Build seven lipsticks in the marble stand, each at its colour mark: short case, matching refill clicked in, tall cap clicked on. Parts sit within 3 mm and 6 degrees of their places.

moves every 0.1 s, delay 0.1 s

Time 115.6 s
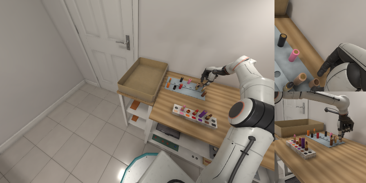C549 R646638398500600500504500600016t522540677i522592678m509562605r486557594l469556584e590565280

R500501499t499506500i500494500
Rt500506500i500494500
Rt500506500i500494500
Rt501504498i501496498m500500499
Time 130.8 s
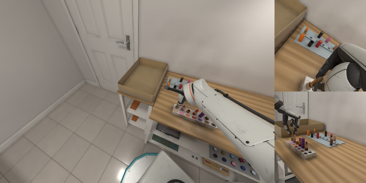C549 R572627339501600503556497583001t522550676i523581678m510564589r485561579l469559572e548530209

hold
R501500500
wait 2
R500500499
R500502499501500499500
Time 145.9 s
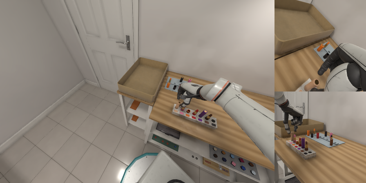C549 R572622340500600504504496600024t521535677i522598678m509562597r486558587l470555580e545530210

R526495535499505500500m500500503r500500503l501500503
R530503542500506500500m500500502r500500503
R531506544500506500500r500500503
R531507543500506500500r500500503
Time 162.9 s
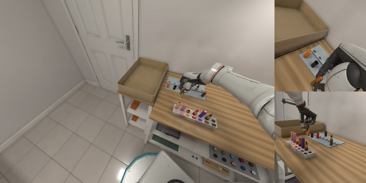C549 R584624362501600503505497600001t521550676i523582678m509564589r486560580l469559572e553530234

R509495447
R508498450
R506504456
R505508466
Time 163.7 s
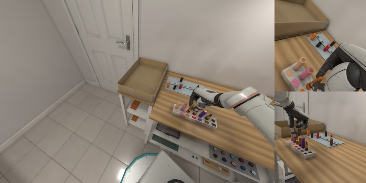C549 R589627330501600503505497600001t521550676i523582678m509564589r486560580l469559572e542530212

hold
hold
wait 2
R500500500
hold
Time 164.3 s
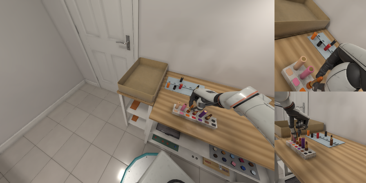C549 R589627330501600502505498600001t521550676i523582678m509564589r486560580l469559572e542530212

hold
hold
R501500499501500500500
R501502499503500500500
R500503498503500500500
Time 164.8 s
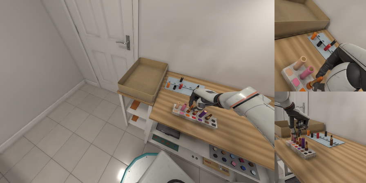C549 R589627331501600503505497600001t521550676i523582678m509564589r486560580l469559572e542530212

R500503498502500500500t503516495i502485495r499501499
R500503499
R501503500
R500504500
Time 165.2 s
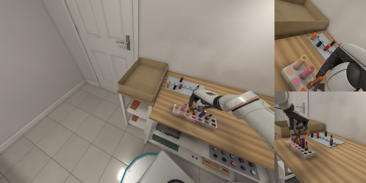C549 R589629330501600506505494600001t522550676i523582678m509564589r485561579l469559572e542530211

R500504499
R500503499
hold
hold
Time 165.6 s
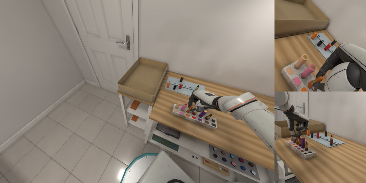C549 R589630330501600505505495600001t522550676i523582678m509564589r485561579l469559572e542530212

R500500499
hold
R500501499t503521493i503480493
R500503500t503522492i503479492
R500505500t503523492i504478492
R500505499
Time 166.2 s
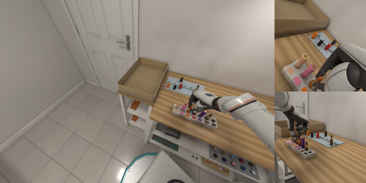C549 R589631330501600505505494600001t522551676i523582678m509564589r485561579l469559572e542530212

R500505499
R500506499
R500507499
R500507499
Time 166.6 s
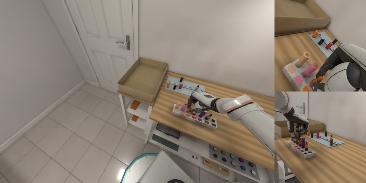C549 R589634331501600506505494600001t522551676i523582678m509564589r485561579l469559572e543530213

R500508499
hold
hold
R499503499t503519494i503481493
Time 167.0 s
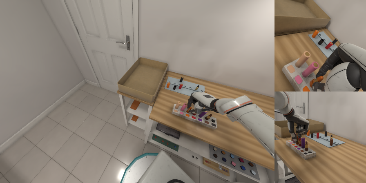C549 R590634331501600506505494600001t522551676i523582678m509564589r485561579l469559572e543530214

R499499499t501508498i501492498
Rt500499500i500501500
R500500499
Rt500499500i500502500
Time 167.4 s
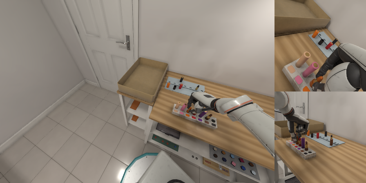C549 R589634331501600506505494600002t522550676i523583678m509564589r485561579l469559572e543530213

Rt501498500i500502500
Rt500496500i499505500m500500501r500500501l500500501
R500499499t500488500i498511499m500501505r500499502l500499502
R500494499t500487500i499512499m500498509r500497509l501497507
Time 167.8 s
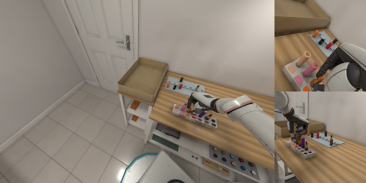C549 R589634330501600505505495600008t522546676i523587678m509564590r485561580l468559573e543530213

R500488500i499509500m499498511r500498506l502495507
R500478501r501496506l501498507
R500469501m500500503r501498505l500501504
R498469508500501500500m500500503l500501504
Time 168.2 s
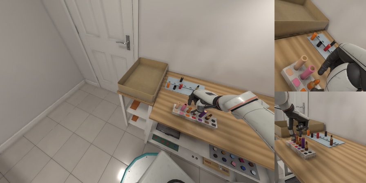C549 R589629331501600506505494600024t522535676i522598678m509562600r486558587l469555580e542530211

R495476519500503500500m500500503r500500503
R491487532499505500500m500500503r499501502
R488496542499506501500m500500503r499501502l501499501
R486503547499506501500
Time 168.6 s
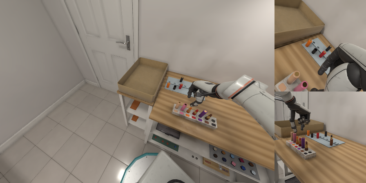C549 R586619341501600505510495599025t522534676i522599678m509562604r486556592l469556584e544530213

R486506547500506500500
R485508547500506500500
R485509547500506500500
R486509547501506500500
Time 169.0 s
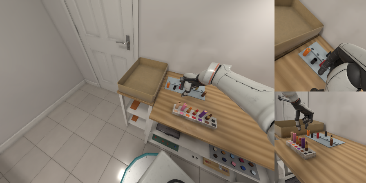C549 R581621359500600502518498598025t522534676i522599678m509562605r486557593l470555585e551530229

R486508547501506500500
R485508547501507500500
R485508547501507500500
R487507541501505500500
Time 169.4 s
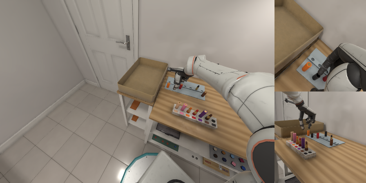C549 R574625382500600500529500596025t522534676i522599678m509562605r486557593l470555585e553533248

R490506534501503500500
R493505524502502500500
R496505514
R498502505
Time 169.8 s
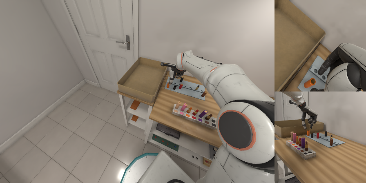C549 R570628395499600500533500594025t522534676i522599678m509562605r486557593l470555585e553539262

hold
hold
hold
hold
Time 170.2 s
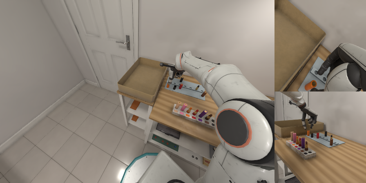C549 R570629396500600501533499594025t522534676i522599678m509562605r486557593l470555585e553539263

hold
R501498498
hold
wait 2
R500504499t500503501i500495500
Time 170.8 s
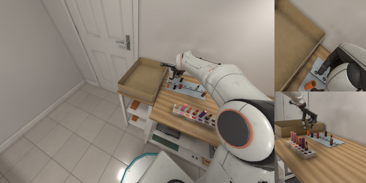C549 R570629396500600501533499594025t522534676i522599678m509562605r486557593l470555585e553539263

R500509499t500504501
R500514498t500504500i500495500
R500515498500500500500t500506500i500494500
R500513499t500506500
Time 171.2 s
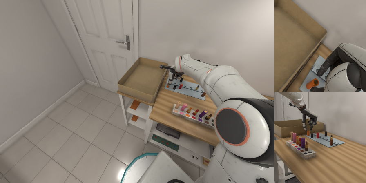C549 R570633396500600501533499594018t522538677i522594678m509562605r486557593l470555585e553540264

R500508499i500494500
Rt499505500i500494500
Rt499505500i500494500
R500499499t499505500i500494500
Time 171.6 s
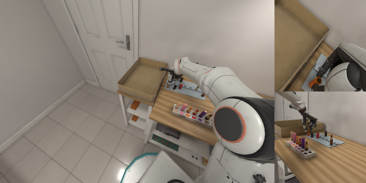C549 R570637396500600501533500594008t521545677i522587679m509562606r486557593l470555585e554540265

Rt500502499i500497499
Rt501507498i501493498m500500498r500500499l500500499
Rt502513496i502488496m500499495r500500496l501500496
Rt502516495i502485495l501501496
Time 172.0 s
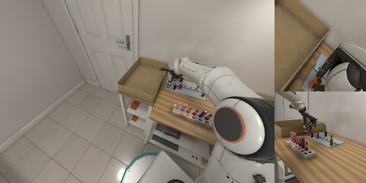C549 R570637396500600501533500594006t521546677i522584678m509562605r486557593l470555584e554540265

Rm500500495r500500496l501501496
R500498499t502516496i503484495m500500495r500500496l501501496
R500492499r500501496
R500485498m500500496r500501496l501501497
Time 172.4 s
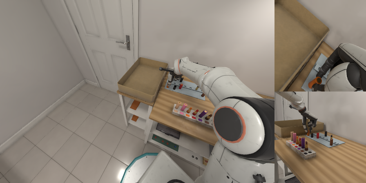C549 R570637396500600501533500594004t521547677i523584678m509562598r486557587l470556579e554540265

R502476492i502485495m500500496r500501496l500501497
R505470484
R509471470m500500496r500501496l500501497
R512478459500500500500
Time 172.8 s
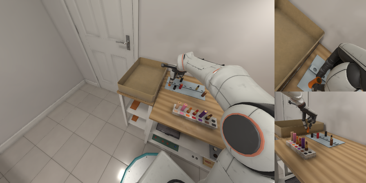C549 R571626392500600501533499594004t521547677i523584678m509562594r486557583l470558575e553538260

R514485453m500501496r499502498l500501498
R515488451
R515490449499500500500
R516491449m500501499r500502499l500501499
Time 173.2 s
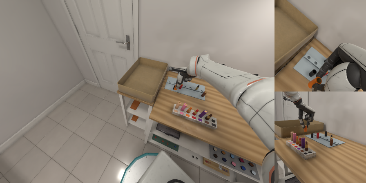C549 R577620372500600502533498594005t521547677i523584678m509563590r486559580l469559573e552532242

R515492450499500500500
R515491449
R515491449499500500500
R516492451
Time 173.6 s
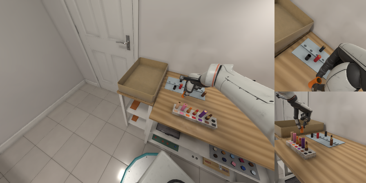C549 R583617353500600503533497594005t521547677i523584678m509564589r486561580l469560572e549529222

R514493456
R511495463
R508500475
R505504486
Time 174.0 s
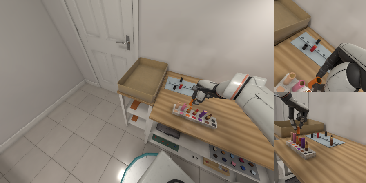C549 R589614333500600504533496594005t521547677i523584678m509564589r486561580l469560572e542531206

R502504494
hold
hold
hold
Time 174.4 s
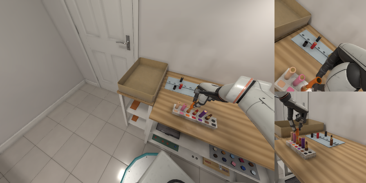C549 R589615331500600502533498594005t521547677i523584678m509564589r486561580l469560572e540532205

hold
hold
R501500500
hold
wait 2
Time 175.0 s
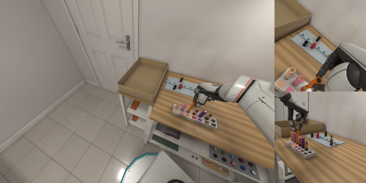C549 R590615331500600502533498594005t521547677i523584678m509564589r486561580l469560572e540532205

R500500499t504520493i503480493
R500502498t504521493i503479492
R500504498
R500507499t503521493
R500509500
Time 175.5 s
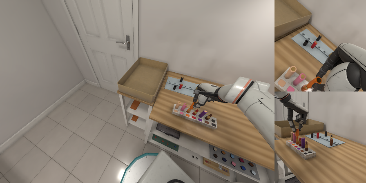C549 R590617330500600502533498594005t522548677i522583678m509564589r486561580l469560572e540532205

R500511500
R500512499
R500512499501500499500
R500511499
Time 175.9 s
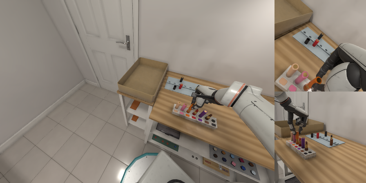C549 R589622331500600502533498594005t522548677i522583678m509564589r486561580l469560572e541531206

R500510499
R501508499
R501506499
R500505499
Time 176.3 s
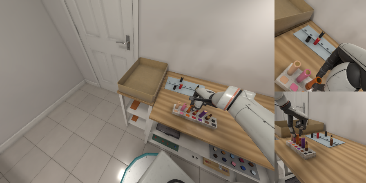C549 R590626331501600503533497594005t522548677i522583678m509564589r486561580l469560572e541531207

R500505499
R500505499
R500506499
hold
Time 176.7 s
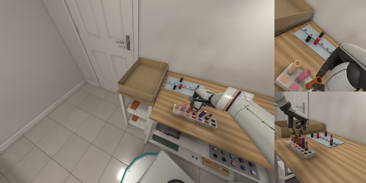C549 R590627331501600503533497594005t522548676i522583678m509564589r486561580l469560572e542531207

hold
R500505499
hold
Rt502516495i503484495
R500502499t501505499i501495499
R500499499t500499500i500501500
R500499499t500499500i499501500
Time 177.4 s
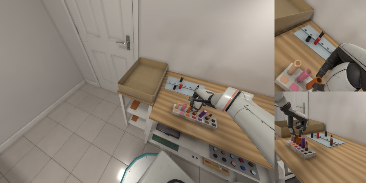C549 R590627331501600503533497594005t522547676i523584678m509564589r486561580l469560572e542531207

Rt500498500i499502500
Rt500498500
Rt500495500i499506500m500499502r500499502l500499502
Rt500490500i499512500m500500503r500496505l500500504
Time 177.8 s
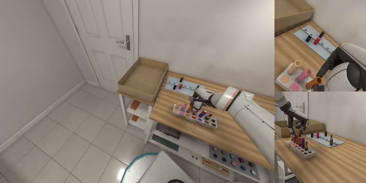C549 R590627331501600503533497594010t522544677i522586679m509564589r486561580l468560572e542531207

R500499499m500498510r500497509l501498505
R500493499m500499506r500500506l502497508
R501486500m499499510r500500504l501498505
R502481508m499500507r500500503l500500504
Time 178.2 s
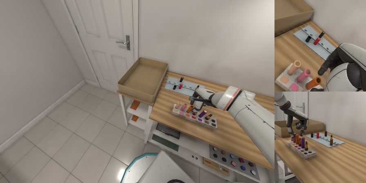C549 R589625330501600503533497594024t522535677i521598679m510562597r486558588l470557580e541531207

R502481517m499500507r500500503l500500502
R503489532r500500503l500500502
R505499545r500500503
R506506553499500500500l501499501
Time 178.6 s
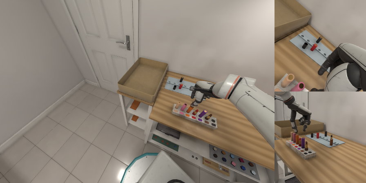C549 R591619341501600502533497594025t521534677i521599679m509561604r486558591l469557583e544530212

R506508553r500500502l501499501
R506509553501500500500
R506509552l500499501
R506509553502500500500
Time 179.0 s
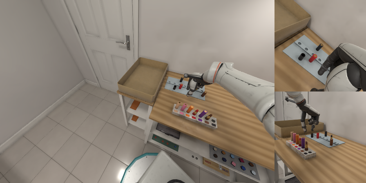C549 R593623364500600500533500594025t521534677i521599679m509561605r486557594l470556584e553530234

R506509553501500500500
R505508548
R504506541502500500500
R503505528
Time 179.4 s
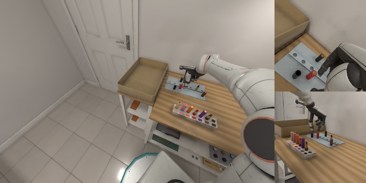C549 R595627385500600498533502594025t521534677i521599679m509561605r486557594l469555585e559537255

R503504516
R501502506
hold
R500499499
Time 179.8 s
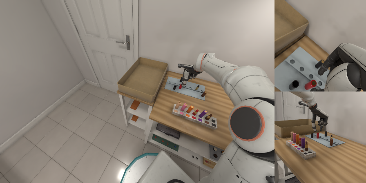C549 R596629392500600500533500594025t521534677i521599679m509561605r486557594l469555585e561540263

hold
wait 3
R500498498
hold
hold
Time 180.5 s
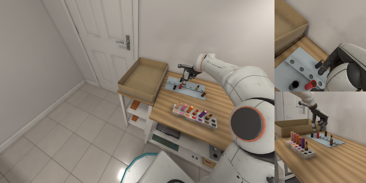C549 R596629392500600500533500594025t521534677i521599679m509561605r486557594l469555585e561540263

R500498499i501499499
hold
R500501499t500505500i501494500
R500506499i499496500
R500511499t500505500i499496500
